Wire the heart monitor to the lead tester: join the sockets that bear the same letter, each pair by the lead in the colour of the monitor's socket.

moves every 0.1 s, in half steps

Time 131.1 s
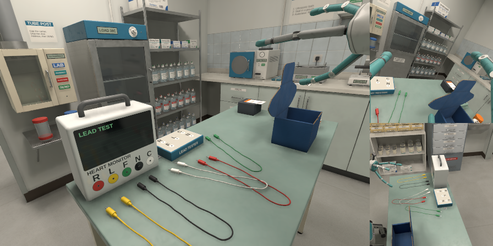C521 R568499376473513595596511526175t500404700i583548700m417548700e633440364

R501498497
B501503499
B505512495
B510525490
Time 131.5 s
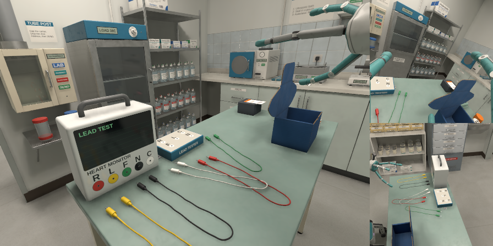C521 R567499376474513596596511525175t500404700i583548700m417548700e632440363

B515539485
B519550482
B522557479
B524560477
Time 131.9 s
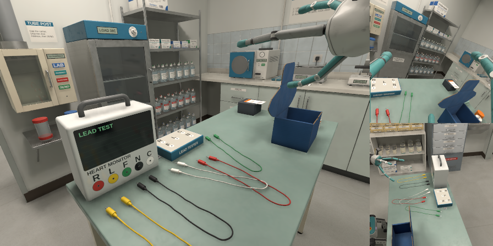C521 R553499366479513597597510520175t500404700i583548700m417548700e618440351

B525561476
B524559477
R506498503 B522555479
B519548481
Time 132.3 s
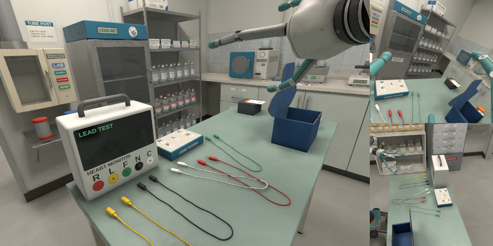C521 R537499358485513598599510514175t500404700i583548700m417548700e603440340

B516539485
B511527489
B506514495
hold
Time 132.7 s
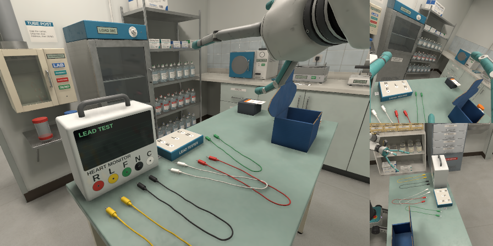C521 R530499354488513598599510511175t500404700i583548700m417548700e595440335

hold
hold
hold
hold
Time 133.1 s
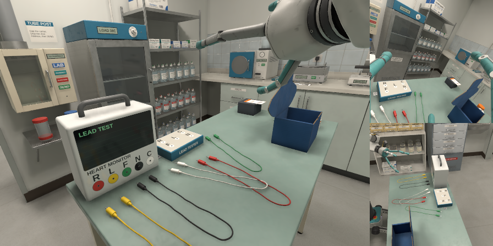C521 R532499356488513598599511511175t500404700i583548700m417548700e595440335

hold
hold
hold
hold
hold
